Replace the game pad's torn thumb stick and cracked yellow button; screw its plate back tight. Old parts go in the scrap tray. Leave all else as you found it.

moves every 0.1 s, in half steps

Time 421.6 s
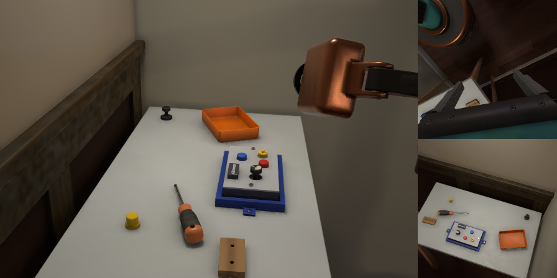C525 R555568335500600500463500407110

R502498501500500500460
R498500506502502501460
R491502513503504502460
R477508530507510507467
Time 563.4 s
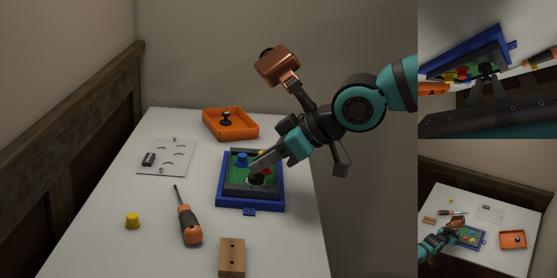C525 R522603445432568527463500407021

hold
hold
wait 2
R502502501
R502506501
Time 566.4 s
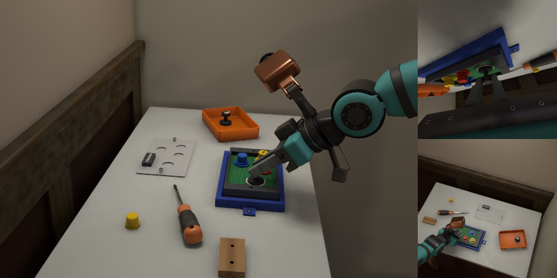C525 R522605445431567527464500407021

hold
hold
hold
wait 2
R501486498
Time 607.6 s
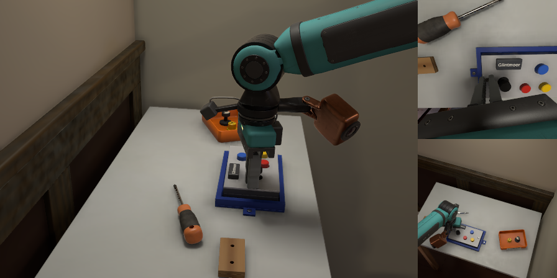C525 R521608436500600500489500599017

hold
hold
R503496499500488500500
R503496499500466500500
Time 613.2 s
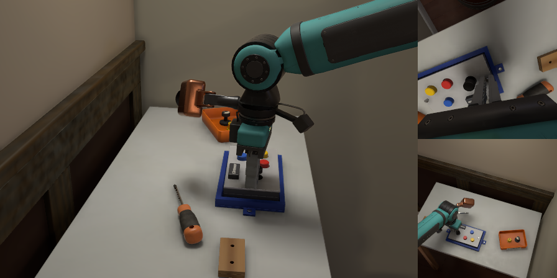C525 R521608436499600500466500406007

R501498498500636500500
R501498498500636500500
R501498498500634500500
R501498498500634500500
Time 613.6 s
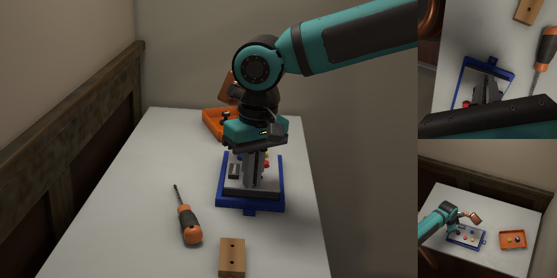C525 R521608436499600500408500462007

R501498498500634500500
R501498498498636499500
R501498498498636499500
R501498498500636500500
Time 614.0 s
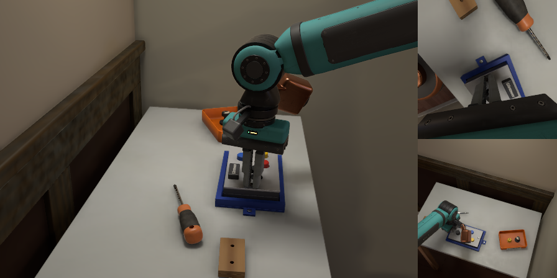C525 R521608436500600500409500542007

R501498498500636500500
R501498498500636500500
R502498501500622500500
R502498501500600500500
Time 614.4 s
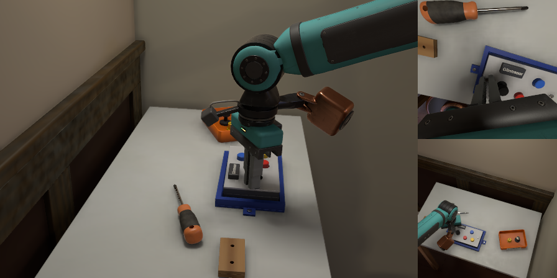C525 R521608436500600501467500594007

R502498501499568502500
hold
hold
R500498500500502500500
hold
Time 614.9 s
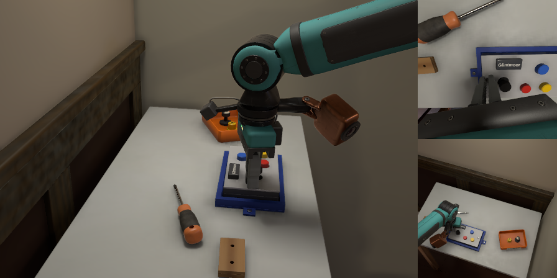C525 R521608436500600500489500599007

hold
hold
R503498499500498500510
hold
hold
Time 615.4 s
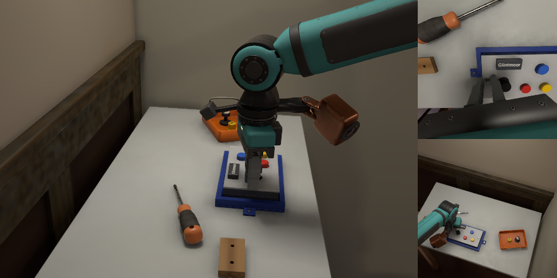C525 R521608436500600500488500599017

hold
R501496498500488500500
R501496498500466500500
R500498500500434500500
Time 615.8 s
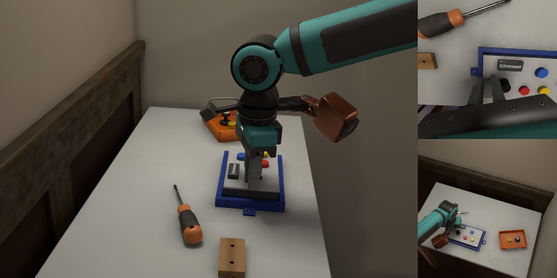C525 R521608436500600500477500597017

R502498501500400500500
R502498501500378500500
R503496499500366500500
R503498499500364500500
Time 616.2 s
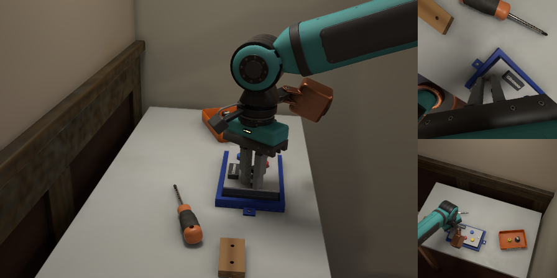C525 R521608436500600500418500557017

R501498498500364500500
R501498498500366500500
R501496498501366503500
R503496499501364503500
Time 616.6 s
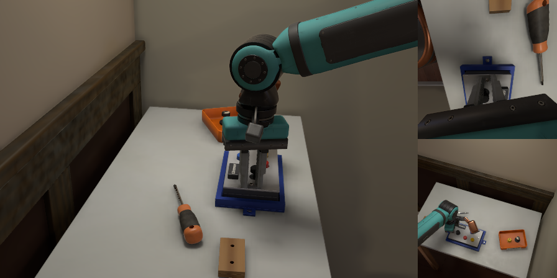C525 R521608436500600500403500478017

R503498499499364502500
R502498501500364500500
R500498500500366500500
R502496501499366502500
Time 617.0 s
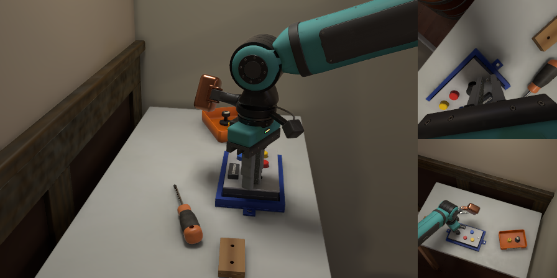C525 R521608436501600500451501413017

R503496499499366502500
R503498499499364502500
R501498498499364502500
R501498498499364502500
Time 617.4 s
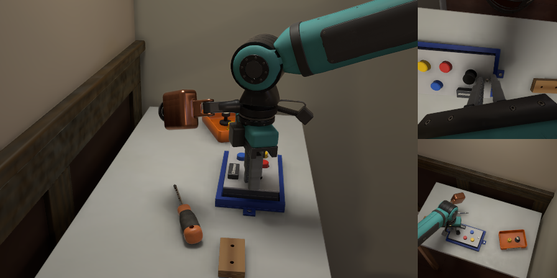C525 R521608436500600500532500405017

R502498501500364500500
R502498501500366500500
R502498501500366500500
R501498498498366499500
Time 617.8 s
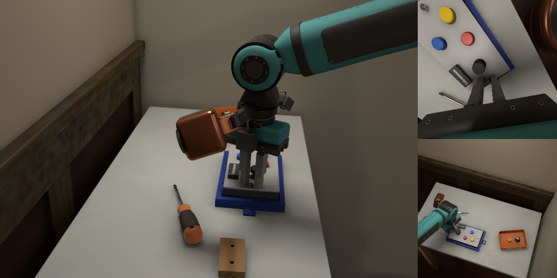C525 R521608436500600501591500459017

R503498499498364499500
R501498498498364499500
R502498501498364499500
R500498500500378500500
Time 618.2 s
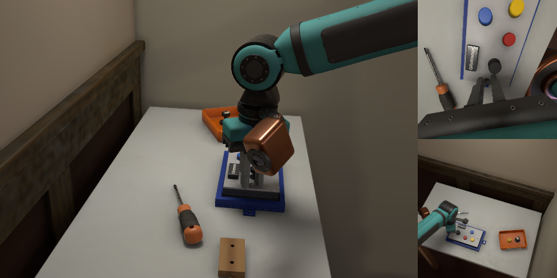C525 R521608436500600500591500540017

R502498501500400500500
R501496498500432500500
R503496499
R501498498501488498500
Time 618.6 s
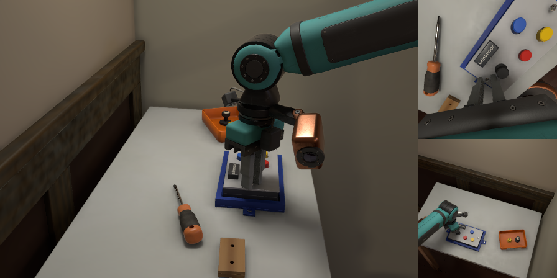C525 R521608436500600500569500572017

hold
hold
hold
R503496499500500500483
hold
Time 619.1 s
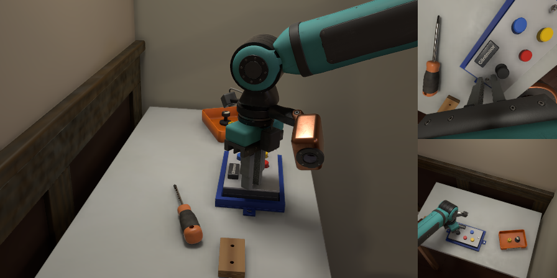C525 R521608436500600500569500573017

hold
hold
R502498501500514500500
R502498501500536500500
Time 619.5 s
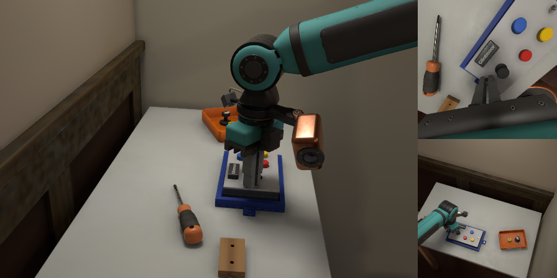C525 R521608436500600500570500572007

R502498501500568500500
R503498499500600500500
R503498499500622500500
R503498499500632500500
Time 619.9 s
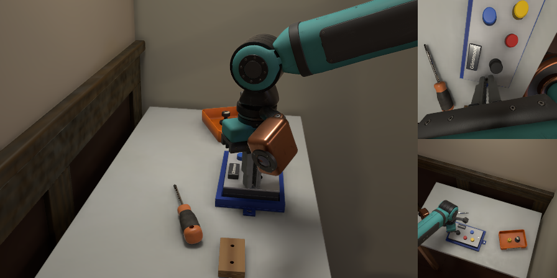C525 R521608436501600500596499526007

R503498499502634501500
R502498501502634501500
R502498501502636501500
R502498501502636501500
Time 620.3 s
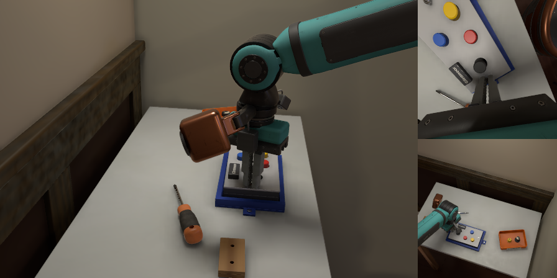C525 R521608436501600500585499447007

R503498499502636501500
R503498499502634501500
R503498499502634501500
R503498499502634501500
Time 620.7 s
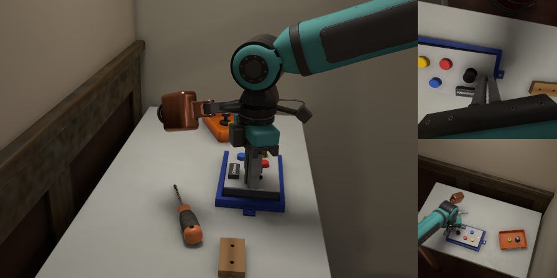C525 R521608436500600499518499402007

R503498499502636501500
R503498499500636500500
R501498498500636500500
R501498498501634498500
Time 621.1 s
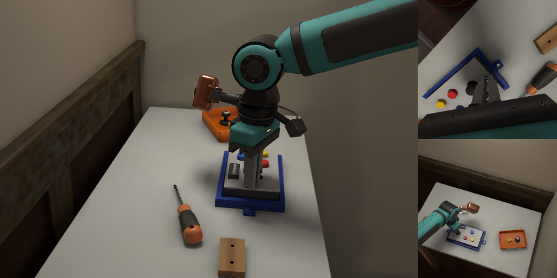C525 R521608437499600500439499421007

R501498498501634498500
R503498499501636498500
R503498499500636500500
R501498498500636500500
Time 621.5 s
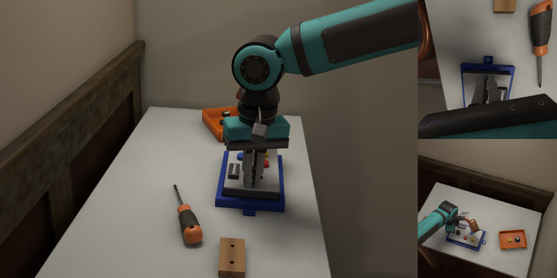C525 R521608436499600500400500492007

R501498498500634500500
R501498498498634499500
R501498498498636499500
R501498498498636499500
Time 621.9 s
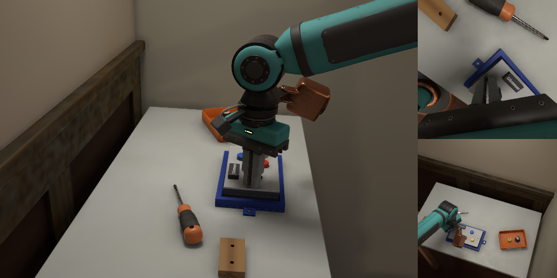C525 R521608436500600501427499568007

R501498498498624499500
R503498499500600500500
R503498499500568500500
hold
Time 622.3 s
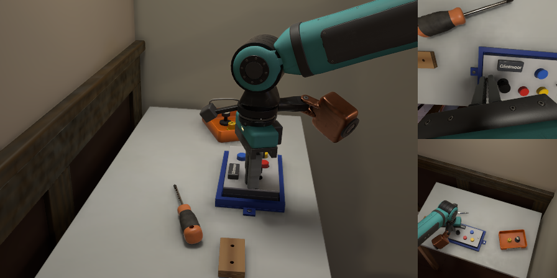C525 R521608436500600501483499599007

R502498501500512500500
hold
hold
R500498500500500500511
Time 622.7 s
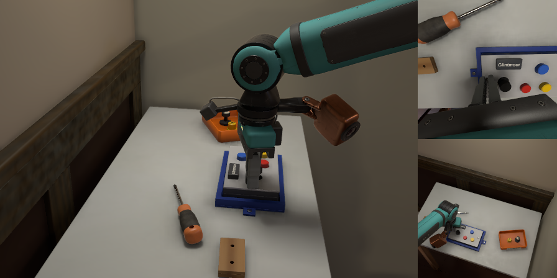C525 R521608436500600501489499599007

hold
hold
R503498499
R503496499499496502500
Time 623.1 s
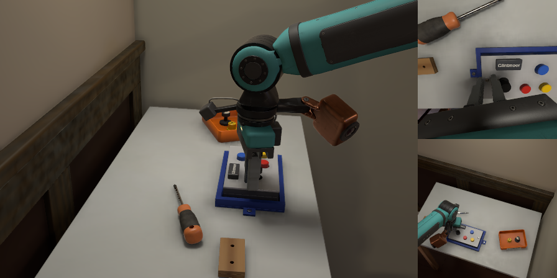C525 R521609436500600501489500599018

R503496499499476502500
R501498498500450500500
R501498498500414500500
R501498498500388500500
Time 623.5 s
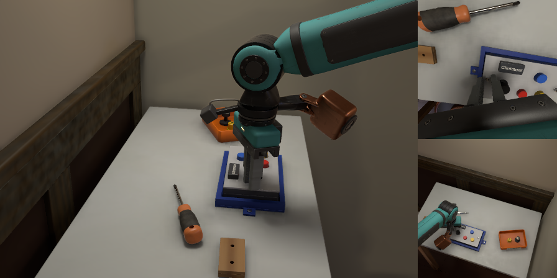C525 R521608436500600500464500593018

R502496501500372500500
R502496501500366500500
R503498499502364501500
R503498499502364501500
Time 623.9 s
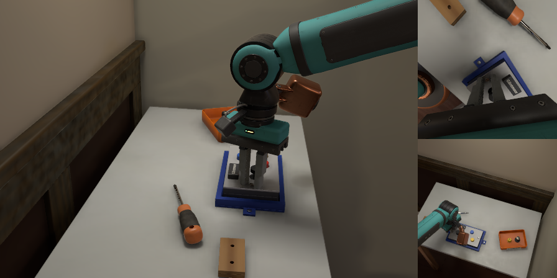C525 R521608436500600500408500539018

R503498499502364501500
R501496498500364500500
R501498498500364500500
R501498498499366502500
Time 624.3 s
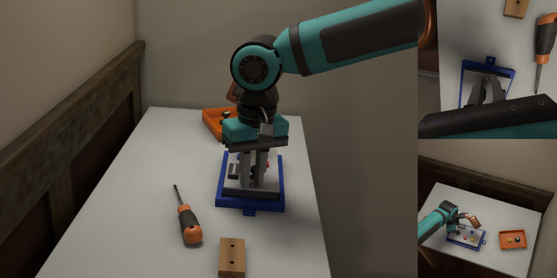C525 R521608436501600500409501457018

R502498501499366502500
R502496501499366502500
R502496501501364503500
R501498498499364502500
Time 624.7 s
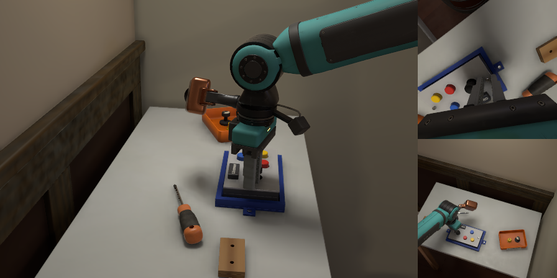C525 R521608436500600500470500405018

R503498499499364502500
R501498498500366500500
R502498501500366500500
R503498499500366500500
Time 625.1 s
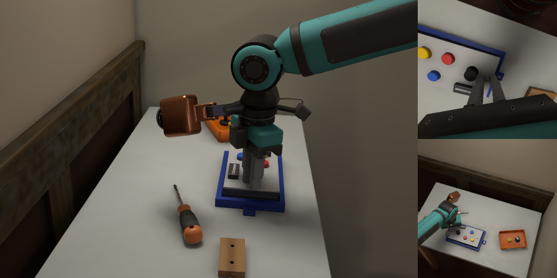C525 R521608436500600500550500414018

R502498501498364499500
R501496498497364501500
R500496500498364499500
R503498499500364500500
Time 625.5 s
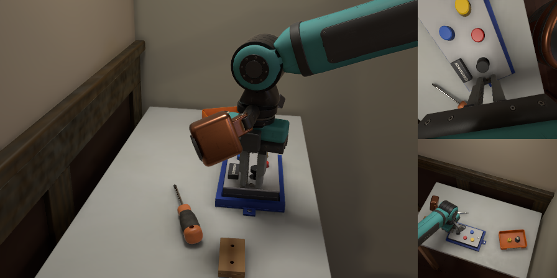C525 R521608436500600500598500479018

R503498499500366500500
R503498499500370500500
R500498500498388499500
R500498500500414500500
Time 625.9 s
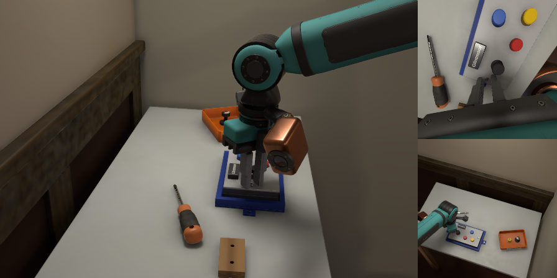C525 R521608436500600500583500555018

R500498500501450498500
R503496499501478498500
hold
hold
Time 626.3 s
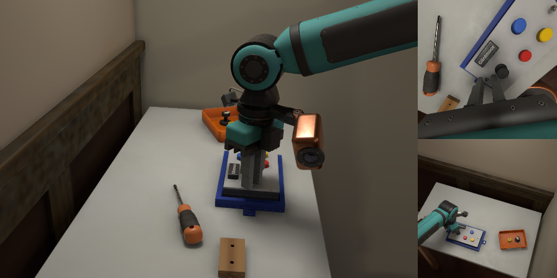C525 R521608436500600500569500573018

hold
R501498498500500500483
hold
hold
hold
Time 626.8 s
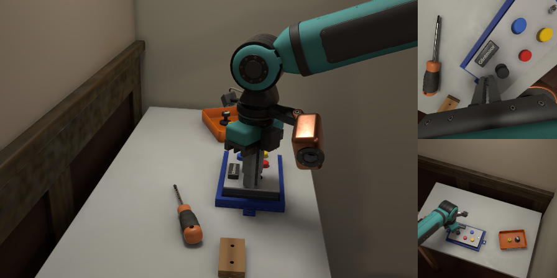C525 R521608436501600500569500573007

R502498501499512502500
R502498501499536502500
R502498501500568500500
R501498498500600500500
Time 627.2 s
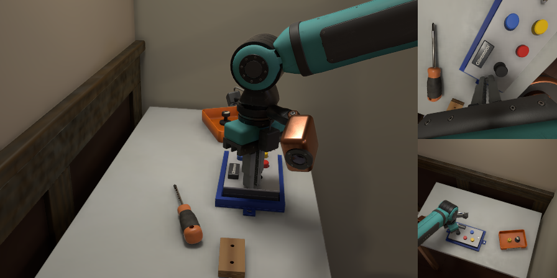C525 R521608436501600500581500559007

R501498498500622500500
R501498498500632500500
R503498499500634500500
R503498499502636501500
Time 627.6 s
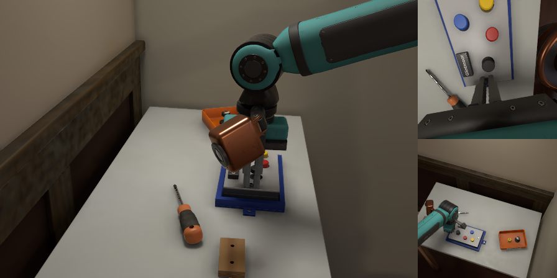C525 R521608436501600500599499486007

R503498499502636501500
R503498499502636501500
R503498499500634500500
R503498499500634500500
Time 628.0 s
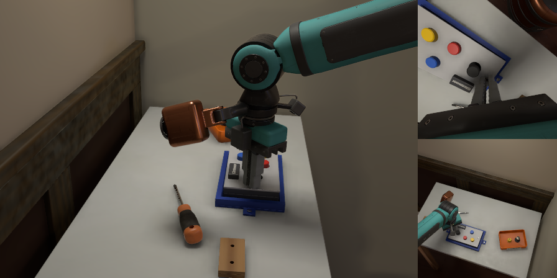C525 R521608436500600500556500417007

R503498499500636500500
R503498499500636500500
R503498499500636500500
R503498499500634500500
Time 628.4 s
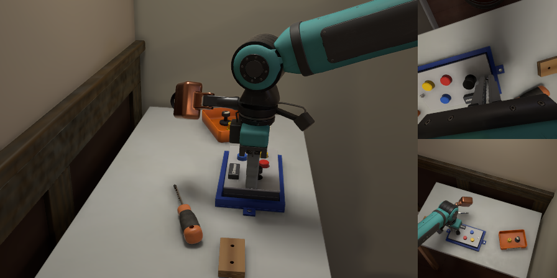C525 R521608436500600500476499403007

R501498498501634498500
R501498498501636498500
R501498498501636498500
R503498499500636500500
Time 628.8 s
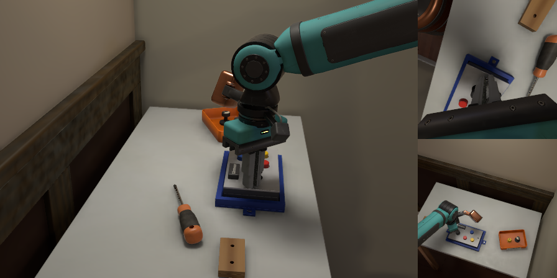C525 R521608436500600500412500452007

R503498499500636500500
R503498499500638500500
R502498501499638497500
R502498501499638497500
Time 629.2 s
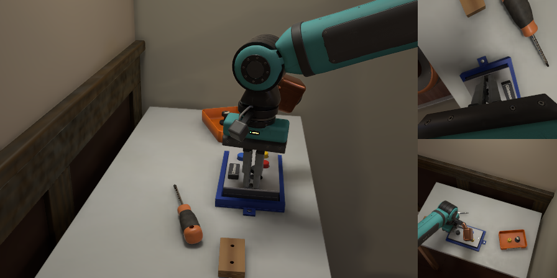C525 R521608436499600500405499532007

R503498499499638497500
R503498499500638500500
R503498499500624500500
R503498499500602500500
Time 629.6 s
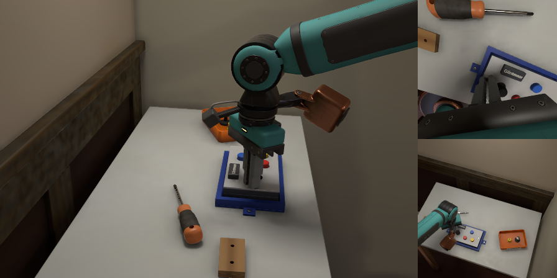C525 R521608436500600501459499591007

R503498499498570499500
hold
R500498500499514502500
hold
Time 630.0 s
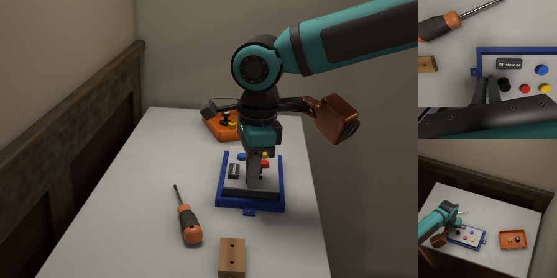C525 R521608436500600500488500599007

hold
hold
R503498499500500500510
hold
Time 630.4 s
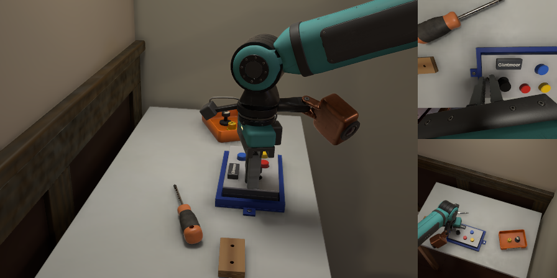C525 R521608436500600500488500599017

hold
hold
R501498498500488500500
R501496498500466500500
R500496500500432500500
